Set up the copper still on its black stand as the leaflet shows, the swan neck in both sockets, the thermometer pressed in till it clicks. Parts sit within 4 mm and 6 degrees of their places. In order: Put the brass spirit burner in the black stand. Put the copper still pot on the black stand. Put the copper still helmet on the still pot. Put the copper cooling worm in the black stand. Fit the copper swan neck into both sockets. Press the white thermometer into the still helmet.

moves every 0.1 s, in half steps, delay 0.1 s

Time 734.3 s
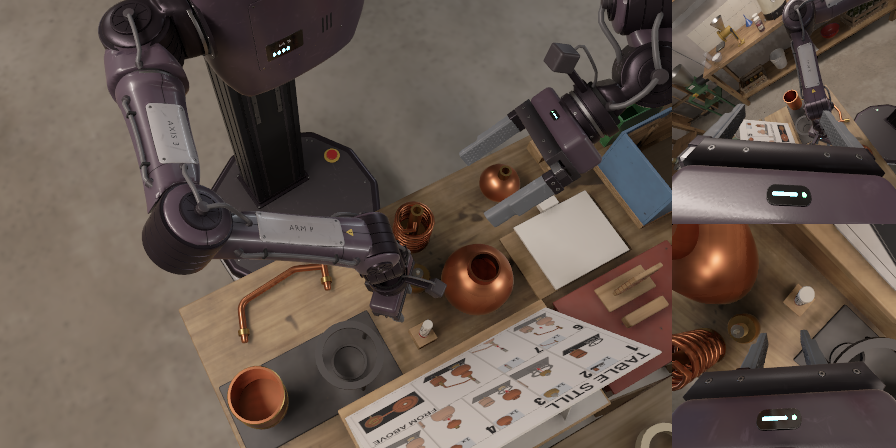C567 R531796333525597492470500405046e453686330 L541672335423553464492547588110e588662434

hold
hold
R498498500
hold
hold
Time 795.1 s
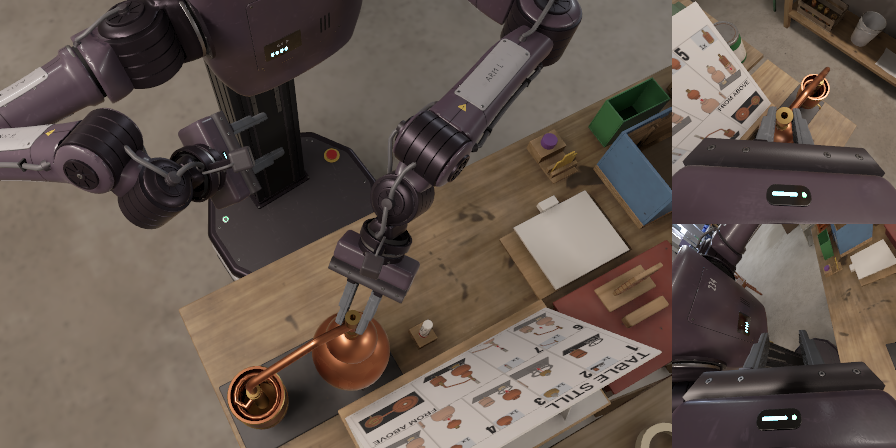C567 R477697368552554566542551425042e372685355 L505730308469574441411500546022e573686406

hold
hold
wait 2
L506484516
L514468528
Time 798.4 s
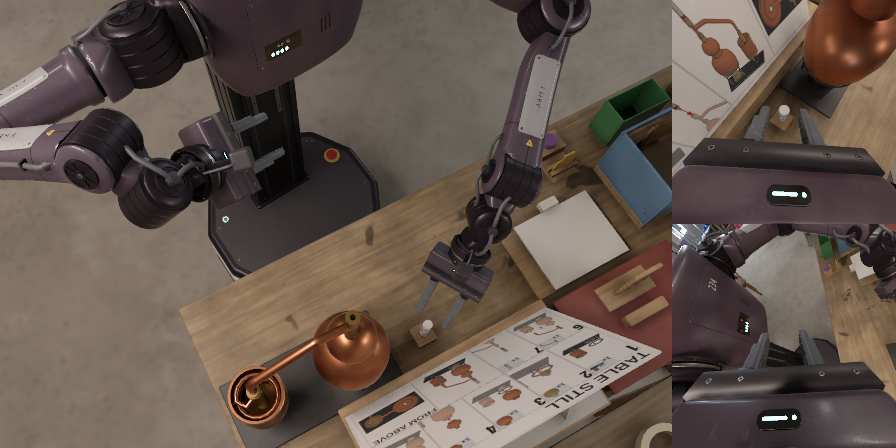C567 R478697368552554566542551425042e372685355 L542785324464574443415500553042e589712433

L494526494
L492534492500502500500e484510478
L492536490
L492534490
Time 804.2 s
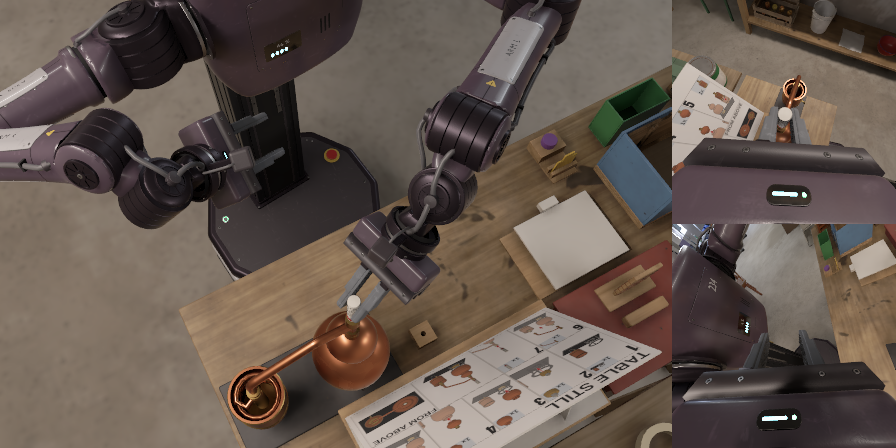C567 R477697368552554566542551425042e372685355 L504710308451574455432500573017e570674406

hold
L502502504
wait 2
L502506504
L502510504
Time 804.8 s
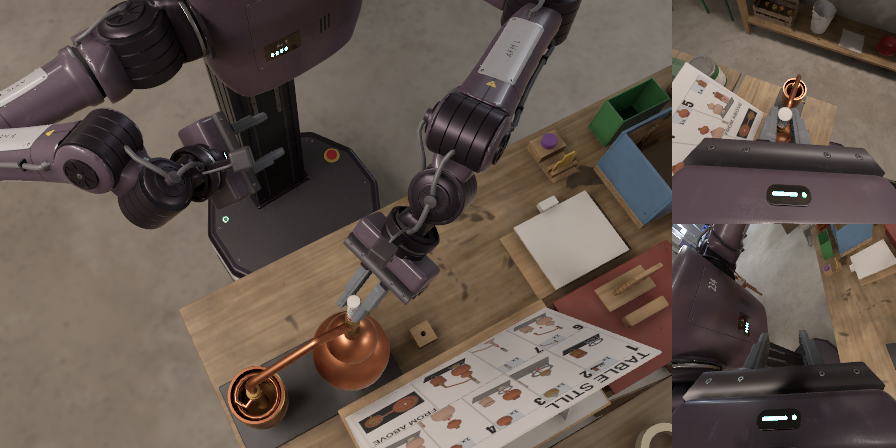C567 R477697368552554566542551425042e372685355 L504710308451574455432500573017e570675406

L502516504
L502514502
L500516502
L500516502
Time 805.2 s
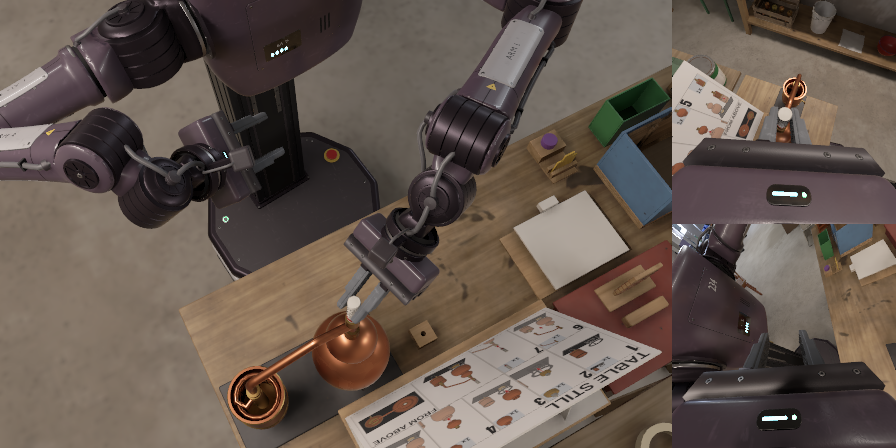C567 R477696368552554566542551425042e372685355 L504712308450574454432500573017e571676406

L500514502
hold
hold
L502504504
L502500504e496490498
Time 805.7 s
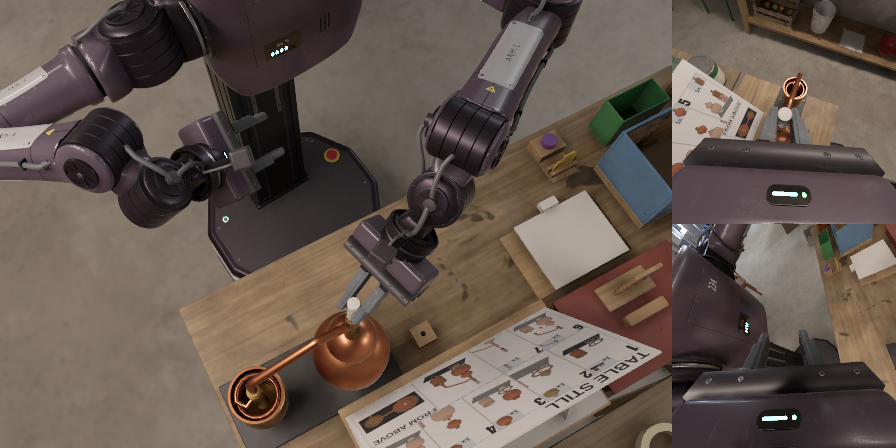C567 R477697368552554566542551425042e372685355 L504713308451574454432500573017e571676406

L502496502
L500492504
hold
hold
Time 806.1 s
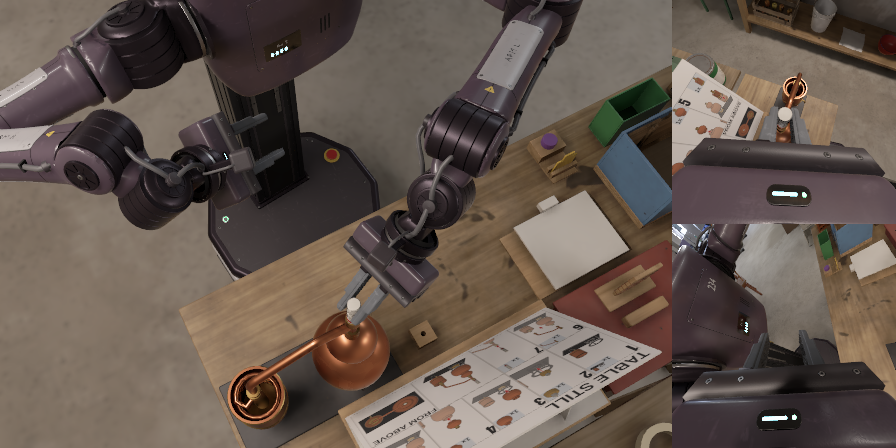C567 R478697368552554566542551425042e372685355 L504713308451575455432500573017e570675406

hold
hold
L502496504
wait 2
L502502504
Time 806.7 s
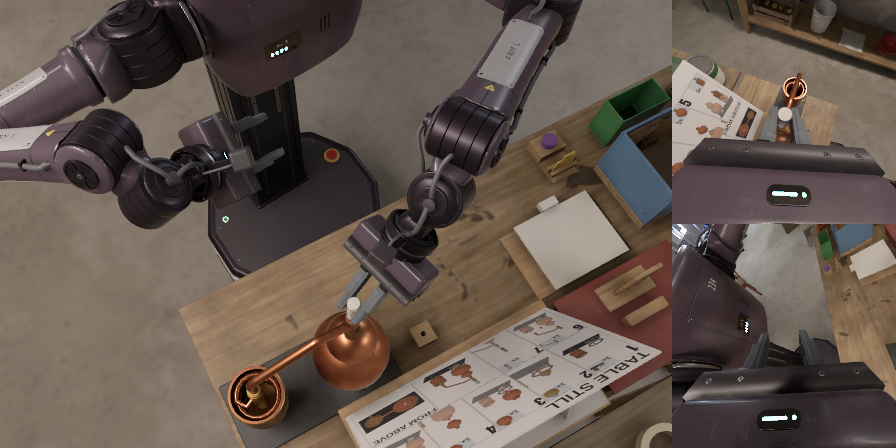C567 R477697368552554566542551425042e372685355 L504712308451574455432500573017e571675406

L502504504500500500517
hold
L500500504
hold
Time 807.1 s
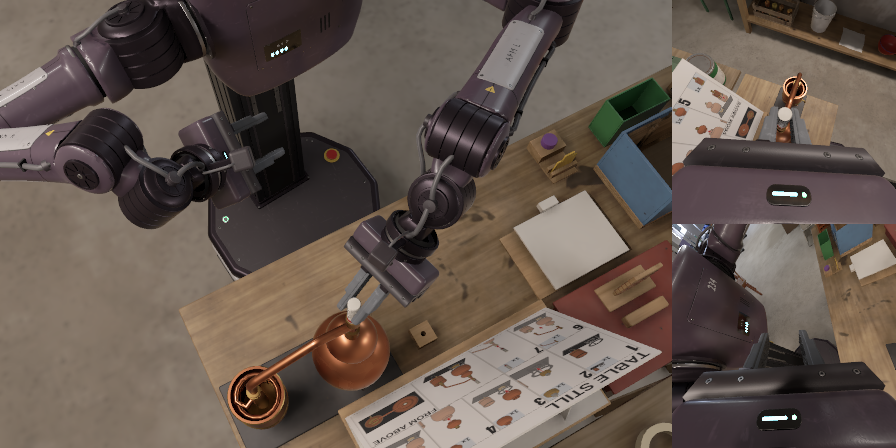C567 R478697368552554566542551425042e372685355 L504713308451574455432500573017e571675406

hold
hold
L502496506
L506478510
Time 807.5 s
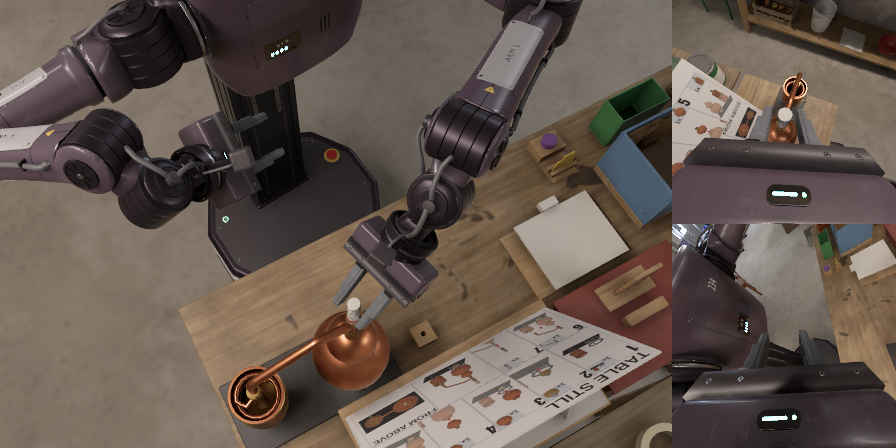C567 R477697368552554566542551425042e372685355 L504713308451575455432500573034e570675406

L510458514
L516444518
L520432524
L528424530
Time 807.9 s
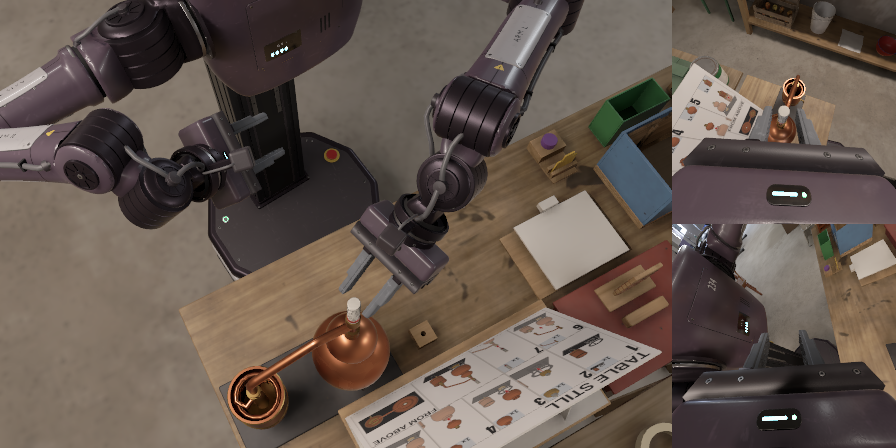C567 R478697368552554566542551425042e372685355 L506706310451575455432500573034e571672407

L534424534
L528440530
L520458522
L510480512
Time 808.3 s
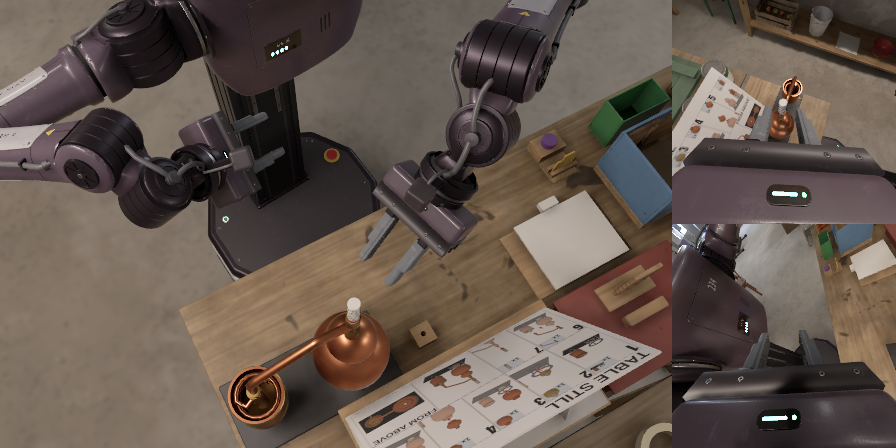C567 R478696368552554566542551425042e372685355 L513689317451574455432500573034e574665412

hold
hold
hold
hold
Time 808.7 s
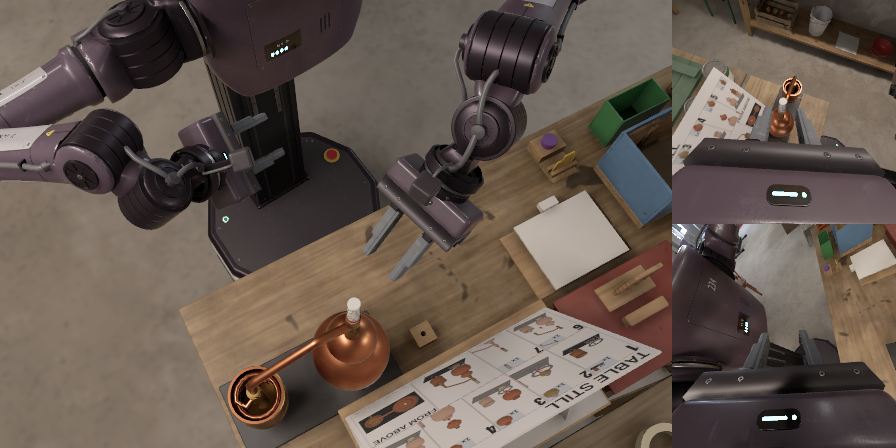C567 R477697368553554566542551425042e372685355 L514688317451575455432500573034e574663413

hold
hold
hold
hold
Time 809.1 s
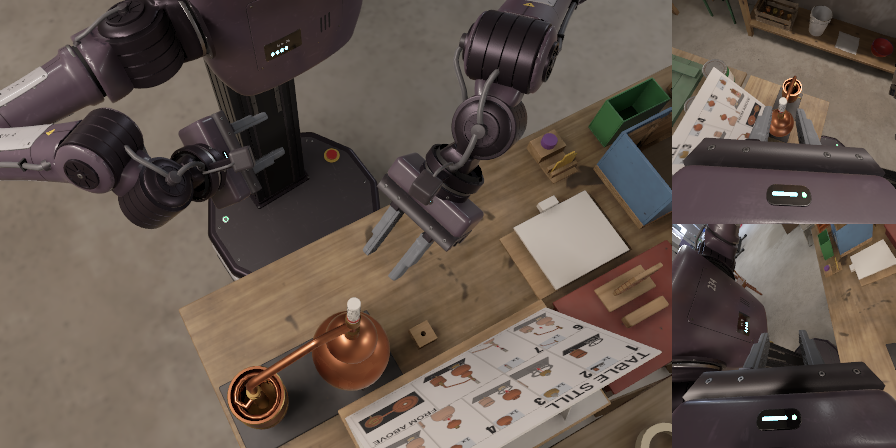C567 R478697368552554566542551425042e372685355 L514688317451575455432500573034e574663413

hold
hold
hold
hold
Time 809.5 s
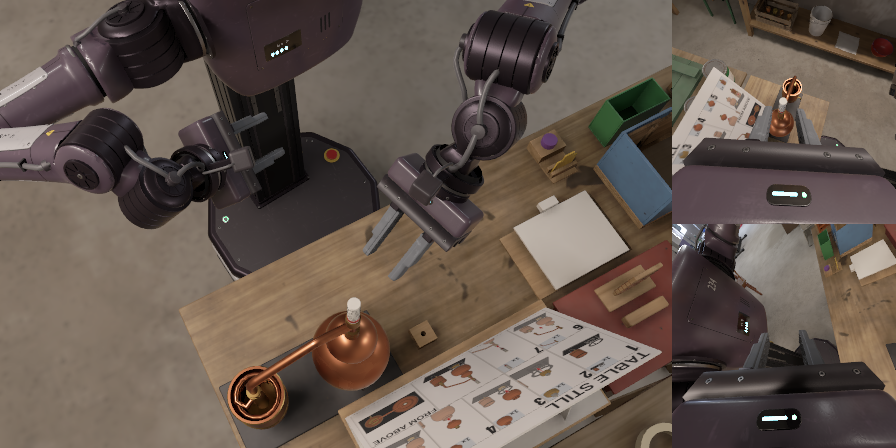C567 R477697368552554566542551425042e372685355 L514688317451575455432500573034e574663413

done
